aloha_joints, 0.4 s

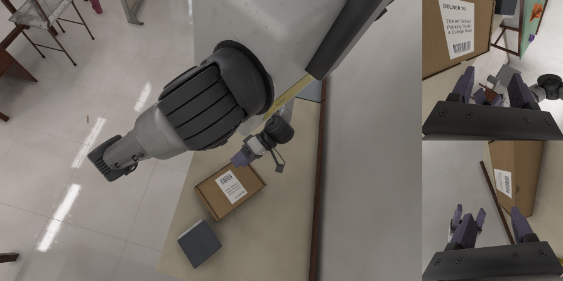R joints -31 30 -90 99 -98 -99 23, -48 -121 166, 93 -10 -34, -34 3 -94, 60. L joints -18 20 -60 123 -148 55 40, 79 -90 200, -12 -81 -58, -12 -56 82, 60. Torso joints 584. Base. Camera 176 -351 923, -28 30 -91, 66 75 4
[-0.317, 0.347, -1.039, 2.139, -2.587, 0.954, 0.694, 0.63, -0.537, 0.531, -1.576, 1.734, -1.711, -1.731, 0.399, 0.64, 0.584, 0.000, 0.000, 0.000]

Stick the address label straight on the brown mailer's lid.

[-0.322, 0.361, -1.030, 2.192, -2.590, 0.988, 0.712, 0.63, -0.542, 0.531, -1.578, 1.738, -1.718, -1.735, 0.395, 0.64, 0.584, 0.000, 0.000, 0.000]
